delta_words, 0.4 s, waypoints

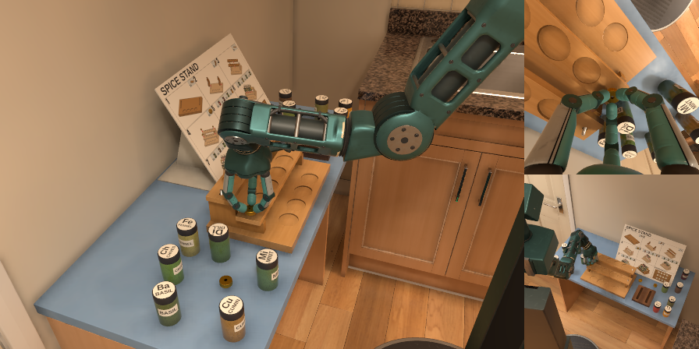R -40 588 736, 0 100 0, -12 0 -99, 14, tips 0 -12 152, 14 8 152, -15 9 153. Base. Camera 680, -2 57 82, 100 3 0

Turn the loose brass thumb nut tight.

R left 1 up 4 ccw 15 close 1t500501500i501500501m501500500 B500500500
